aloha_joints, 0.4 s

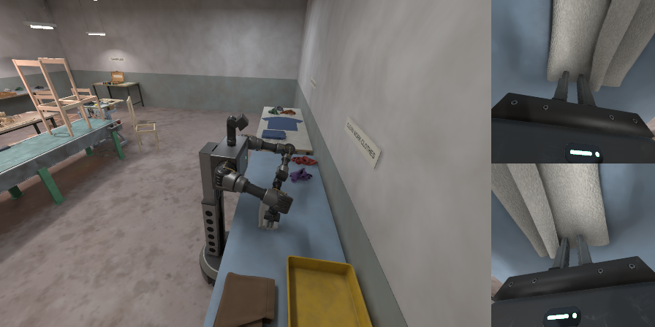R joints 82 15 -122 111 -60 -14 92, 375 -137 23, -8 0 -100, 100 2 -8, 15. L joints 82 14 -122 111 -60 -15 -85, 371 130 22, -8 0 -100, -100 -2 8, 17. Torso joints 807. Base. Camera 416 -1231 1180, -18 84 -50, 98 22 2
[1.427, 0.250, -2.133, 1.941, -1.046, -0.259, -1.482, 0.15, 1.429, 0.267, -2.133, 1.936, -1.047, -0.252, 1.598, 0.14, 0.807, 0.000, 0.000, 0.000]

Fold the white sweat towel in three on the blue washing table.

[1.415, 0.245, -2.141, 1.974, -1.049, -0.314, -1.449, 0.25, 1.419, 0.270, -2.137, 1.969, -1.046, -0.300, 1.622, 0.26, 0.806, 0.000, 0.000, 0.000]
